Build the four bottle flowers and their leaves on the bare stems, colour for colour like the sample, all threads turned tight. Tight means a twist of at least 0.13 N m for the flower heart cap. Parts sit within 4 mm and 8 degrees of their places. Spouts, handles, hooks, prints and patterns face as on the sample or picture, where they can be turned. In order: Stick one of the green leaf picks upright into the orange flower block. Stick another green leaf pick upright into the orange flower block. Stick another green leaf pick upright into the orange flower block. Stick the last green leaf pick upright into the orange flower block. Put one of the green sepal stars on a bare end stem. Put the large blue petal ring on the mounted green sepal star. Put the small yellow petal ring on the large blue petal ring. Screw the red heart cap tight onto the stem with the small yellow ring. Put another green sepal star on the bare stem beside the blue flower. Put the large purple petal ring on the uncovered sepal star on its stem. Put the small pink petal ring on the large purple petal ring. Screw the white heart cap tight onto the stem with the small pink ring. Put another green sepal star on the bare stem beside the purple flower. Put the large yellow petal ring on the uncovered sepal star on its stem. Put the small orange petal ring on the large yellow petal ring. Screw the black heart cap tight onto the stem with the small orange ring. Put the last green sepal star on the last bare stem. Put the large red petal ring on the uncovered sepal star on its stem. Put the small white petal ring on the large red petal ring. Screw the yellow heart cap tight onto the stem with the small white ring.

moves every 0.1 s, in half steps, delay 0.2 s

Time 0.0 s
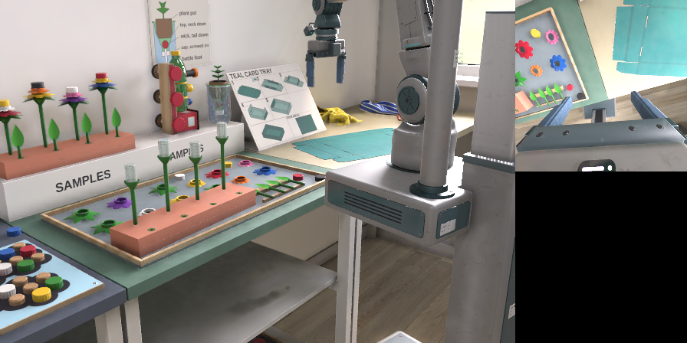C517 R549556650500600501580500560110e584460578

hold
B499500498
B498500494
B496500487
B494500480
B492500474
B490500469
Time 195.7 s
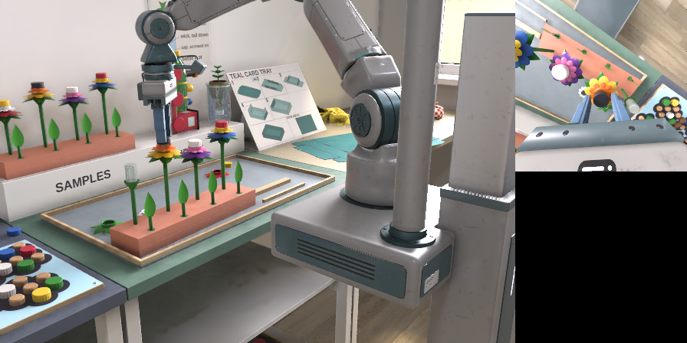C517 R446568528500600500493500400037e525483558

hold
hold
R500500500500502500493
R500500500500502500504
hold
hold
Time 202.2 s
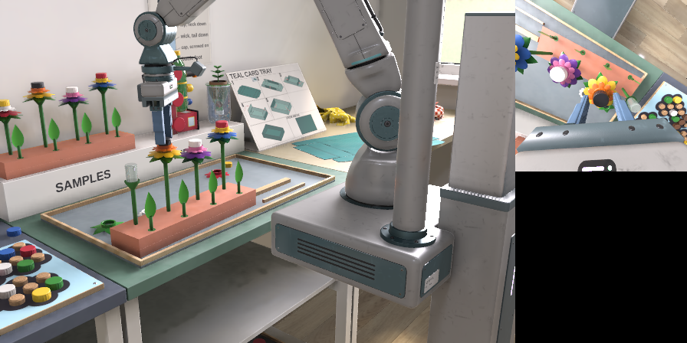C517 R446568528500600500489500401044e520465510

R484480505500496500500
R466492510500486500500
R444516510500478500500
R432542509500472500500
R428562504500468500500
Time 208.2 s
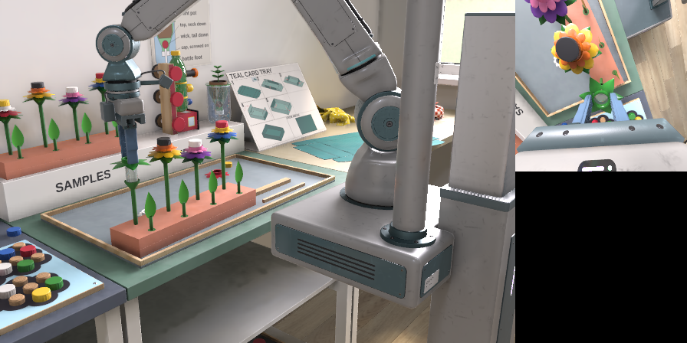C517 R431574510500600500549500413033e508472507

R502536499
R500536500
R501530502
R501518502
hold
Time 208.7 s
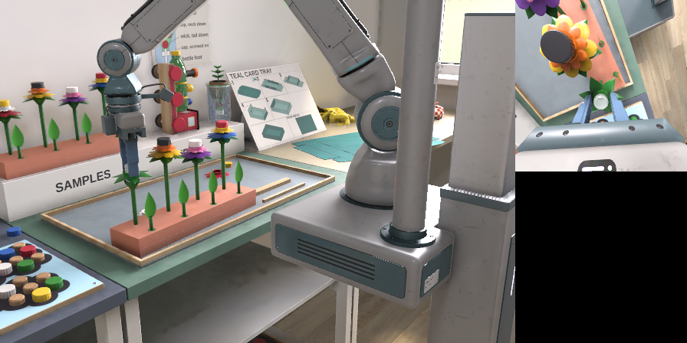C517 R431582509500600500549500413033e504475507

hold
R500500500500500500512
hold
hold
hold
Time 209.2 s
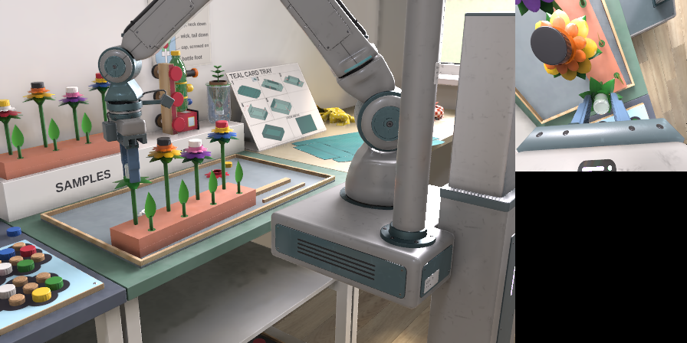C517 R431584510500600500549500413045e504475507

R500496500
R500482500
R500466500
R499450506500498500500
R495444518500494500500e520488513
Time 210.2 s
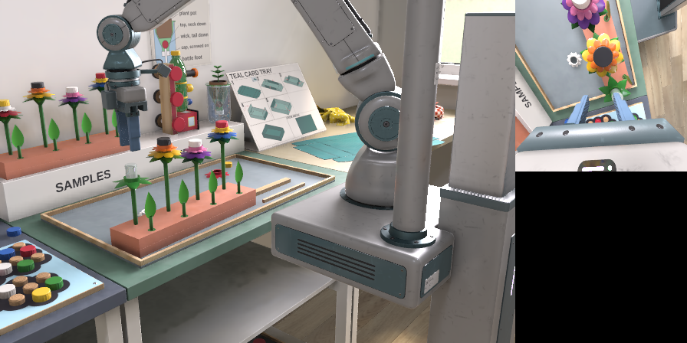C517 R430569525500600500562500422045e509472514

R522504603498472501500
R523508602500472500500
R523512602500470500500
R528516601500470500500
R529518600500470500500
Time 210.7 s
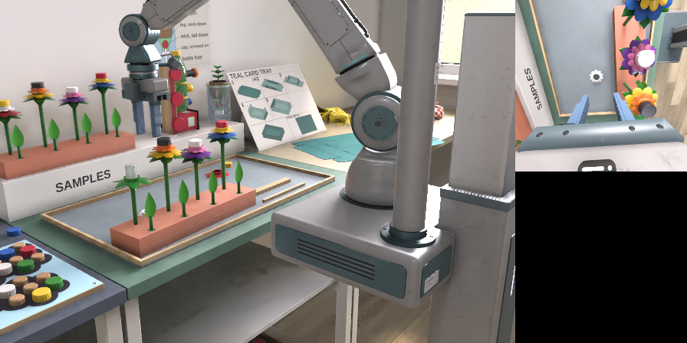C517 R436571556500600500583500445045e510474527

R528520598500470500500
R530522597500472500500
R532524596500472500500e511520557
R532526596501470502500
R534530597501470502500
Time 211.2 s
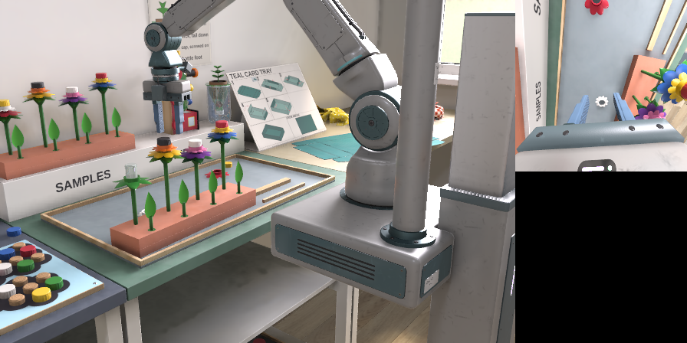C517 R443576580500600500594499467045e512479541

R535532594500472500500
R534536592500472500500
R535540590500470500500
R537544586500470500500
R538548585501470502500
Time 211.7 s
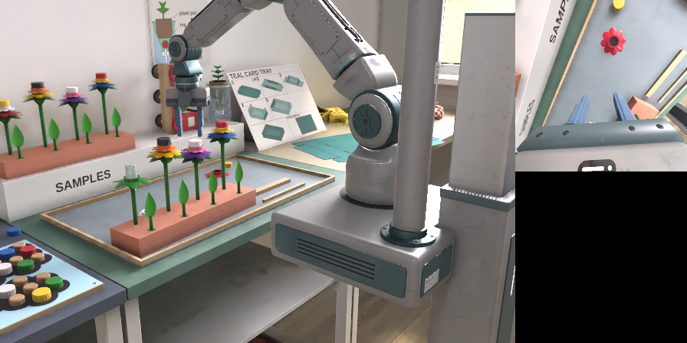C517 R453585606500600500600500494045e514488557

R540558579501472502500
R539566568500472500500
R536574548500472500500
R531576530500474500500
R520562513503484501500e509530525
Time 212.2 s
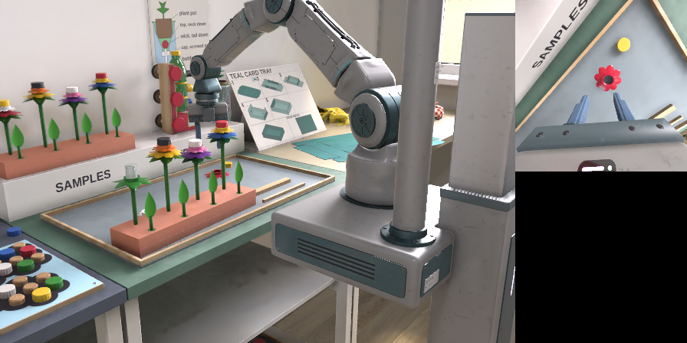C517 R463602626500600499598500522045e518501571

R509542503503494501500
R503524498
R499510498500500500500
R497504499
R500502500
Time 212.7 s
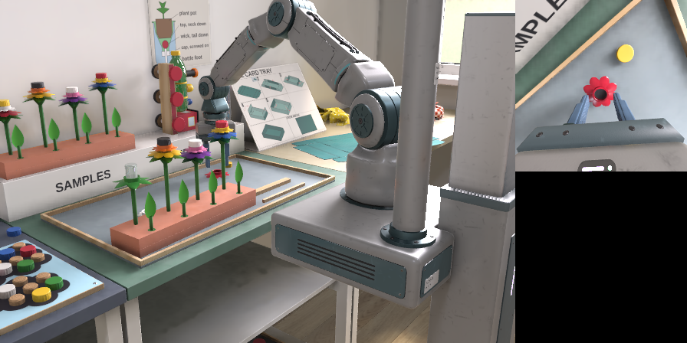C517 R466613627500600500596500529045e519507575

hold
hold
hold
R500518500
R500534500
R498528501
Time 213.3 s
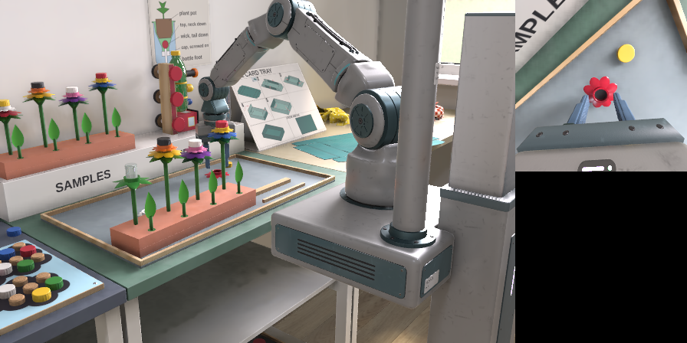C517 R466614627500600500596500529045e518508575

hold
hold
R502500499500500500486
hold
hold
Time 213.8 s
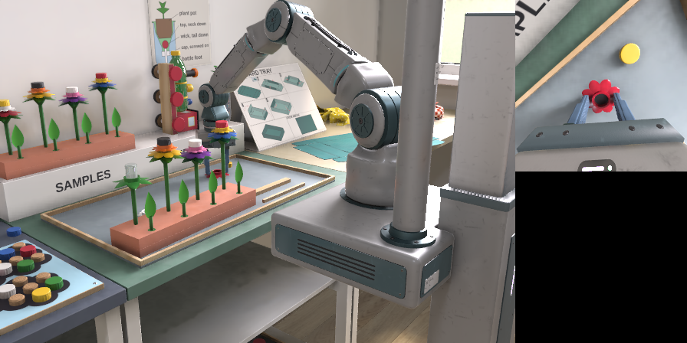C517 R466618627500600500596500529037e518510576

hold
R500498500
R499484498499500498497
R495466496
R480442484500502500500
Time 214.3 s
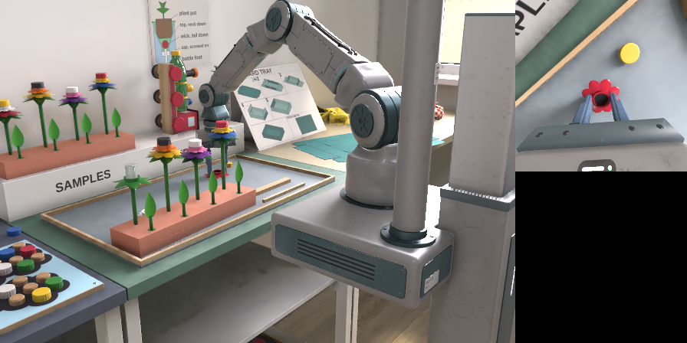C517 R466618627500600500596500529033e518509576

R465426468500504500500
R459426448500504500500
R458432432500504500500
R460438421500506500500
R463442417500506500500
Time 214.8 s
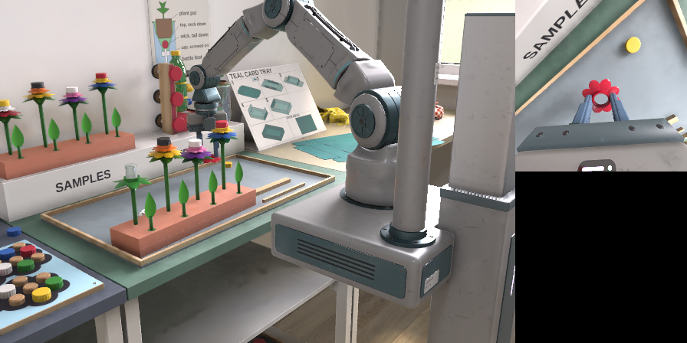C517 R458601619500600500596500527033e516497566

R464446416500504500500
R465448413500504500500
R465450410500506500500e498462453
R467452409
R469456408499504498500
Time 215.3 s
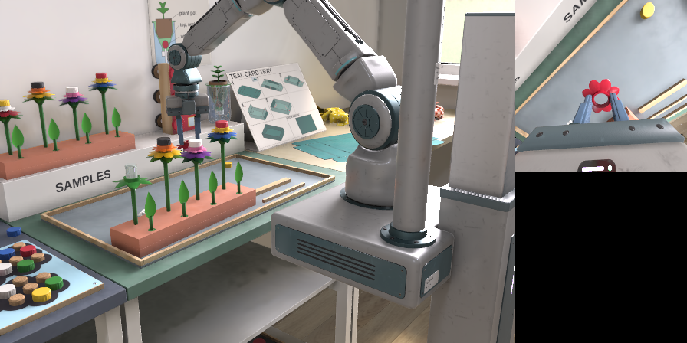C517 R448585595500600501598500522033e514485552

R469458405499506498500
R469458405498506501500
R471460407498504501500
R471462404500504500500
R472466402500504500500
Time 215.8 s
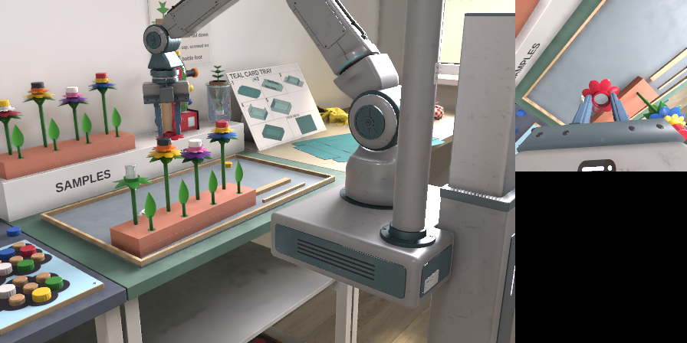C517 R439572567500600500599500517033e514477538

R473468400500506500500
R476470401500506500500
R478476400500504500500
R479480399500504500500
R483488397500504500500
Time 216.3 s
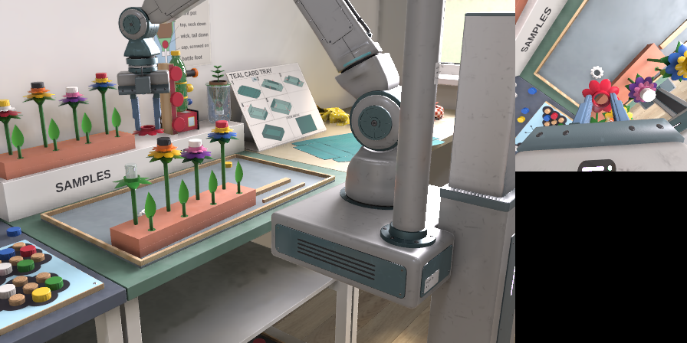C517 R433565542500600500599500512033e513472525

R487500396500506500500
R499522403
R509540418499504498500
R511542450e490504492
R507536478498502501500e492506503
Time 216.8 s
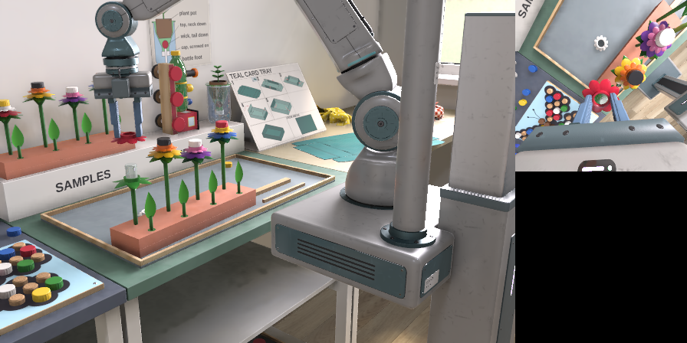C517 R430566514500600500600500508033e510472516

R504526495
R502514499
R500506500
R501504502
hold
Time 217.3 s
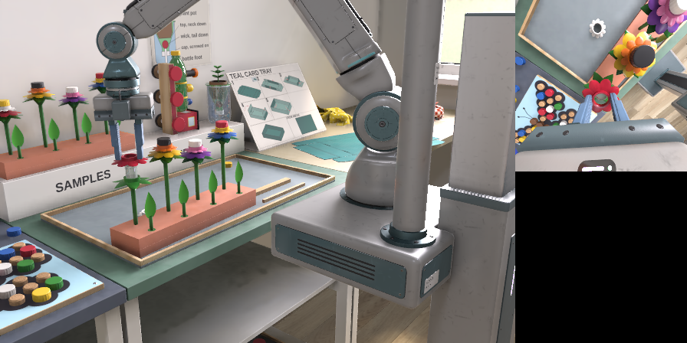C517 R431573509500600500600500507033e509473516

hold
hold
R500506500
R501514502
R501522502
R499528503
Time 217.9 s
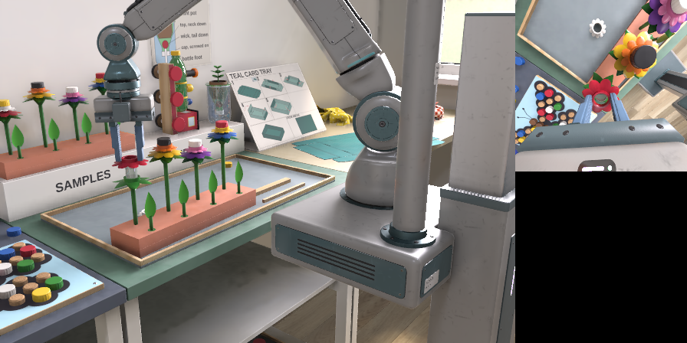C517 R431575509500600500600500507033e508473516

R500530500
R500528500
R500516500
hold
hold
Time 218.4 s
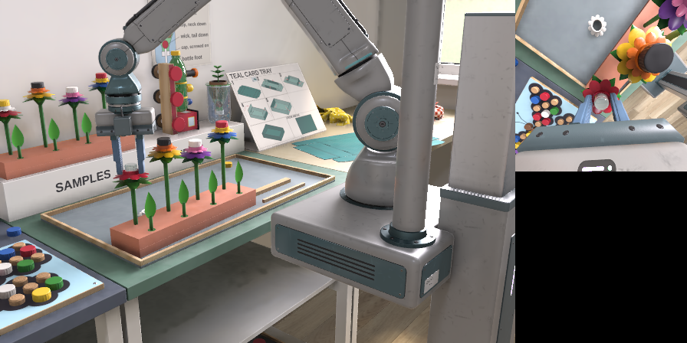C517 R431582510500600500600500507033e505475517

hold
R500500500502500499512
hold
hold
hold
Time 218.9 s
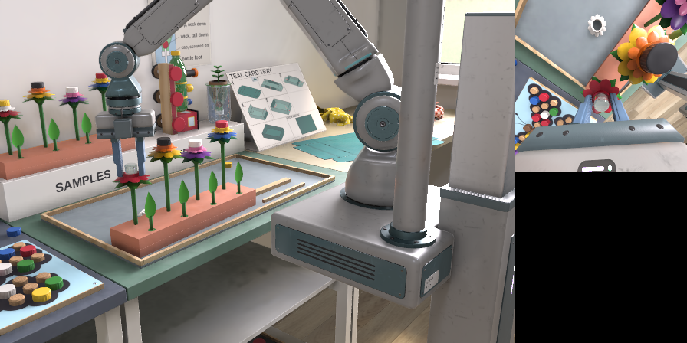C517 R431582510500600500600499507045e505475516

hold
R500490500
R500472500
R494456509
R482444524
R472460552498502501500
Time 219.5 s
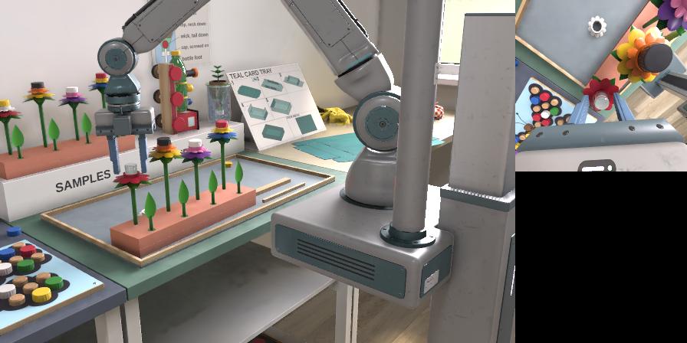C517 R431578510501600500600499507045e507474516

R466492580
R470524593500504500500
R481548591
R494564585500504500500
R501574578501504502500
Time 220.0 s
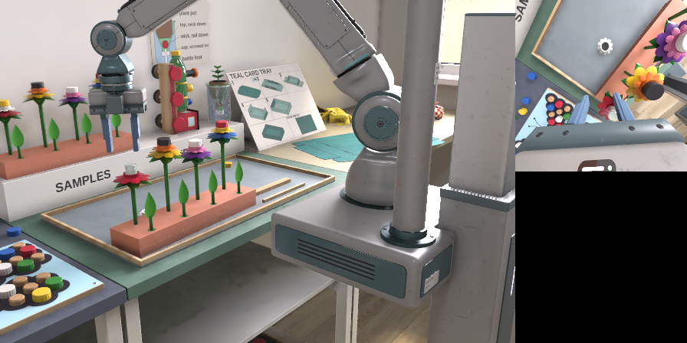C517 R424575528500600500600500504045e502479524

R507582569501504502500e479536545
R513588561
R521592546500504500500
R526594526
R524580511
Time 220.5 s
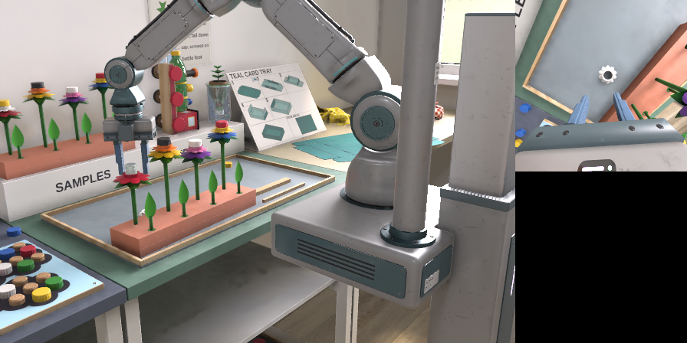C517 R425597548500600500600500501045e496489535

R514556503500502500500
R507532500
R502516499
hold
R500502500
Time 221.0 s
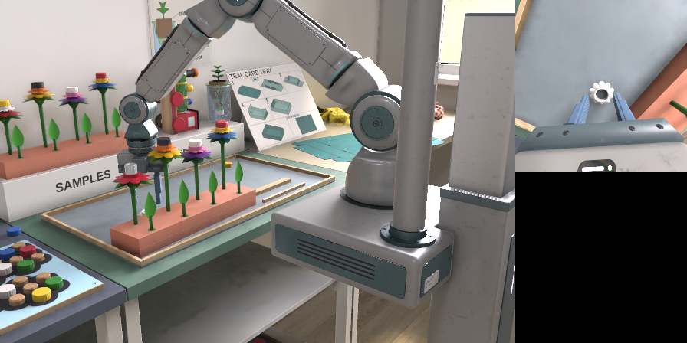C517 R429613550500600500600500499045e492495538

hold
hold
R500500500
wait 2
R501518497501496502500
R502534496501492502500
R501528497500494500500
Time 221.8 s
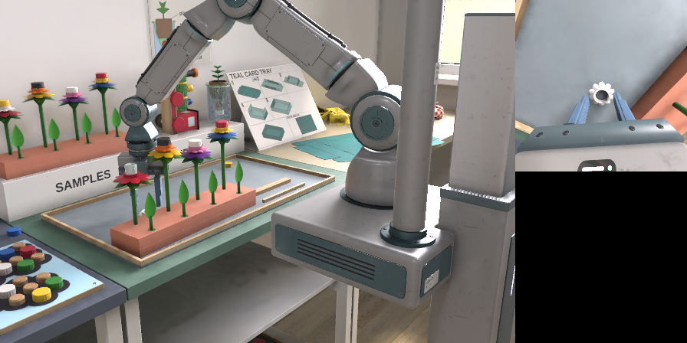C517 R429617549500600500600500502045e492496538

hold
hold
R502500499500500500486
hold
hold
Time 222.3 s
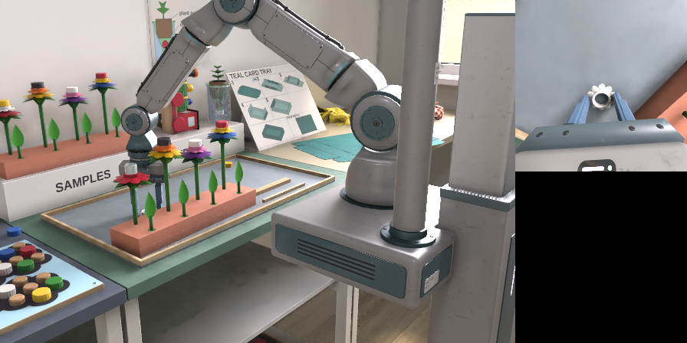C517 R429619549500600500600500503045e490497538

hold
R500498500
R498484501
R497466502500498500500
R488442500500488500500
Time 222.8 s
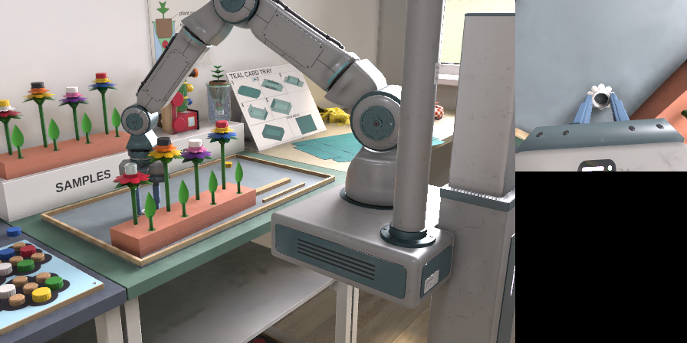C517 R429618549500600500600500503033e491497538

R479426497500480500500e523474502
R476414482500472500500
R479406464500468500500
R483406449500466500500
R488412438500466500500
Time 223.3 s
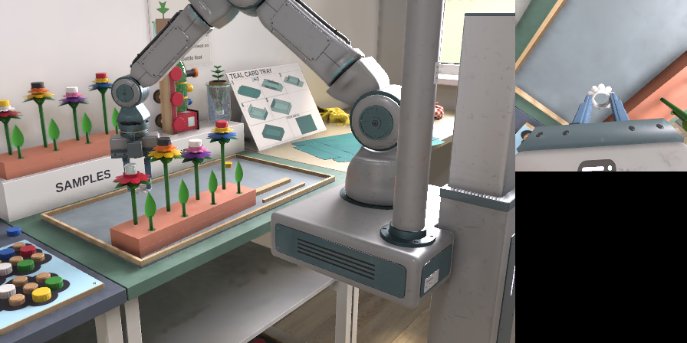C517 R424594544500600501596500526033e497488536

R496418431499466498500
R501422425499466498500
R510430420500466500500
R518442414500468500500
R529464417500470500500
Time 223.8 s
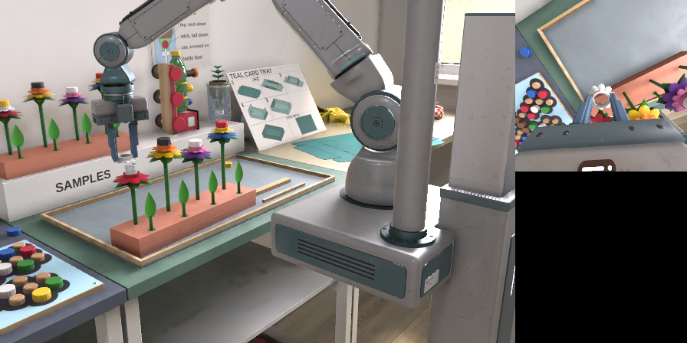C517 R424575526500600500584500553033e504478527

R536486427499472498500
R529506453499480498500
R515518479498490501500
R505520492
R502512499
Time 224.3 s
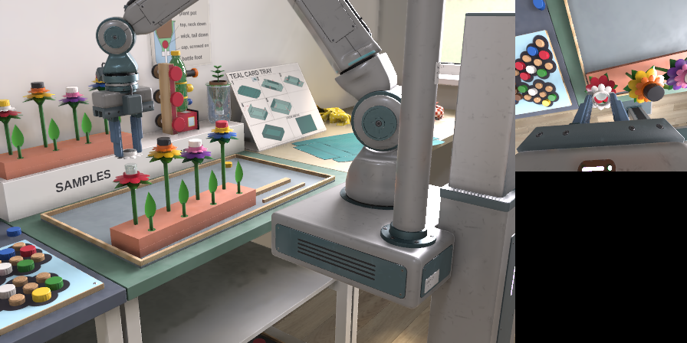C517 R431572510499600500571500570033e509473521

R500506500
R500504500
hold
hold
hold
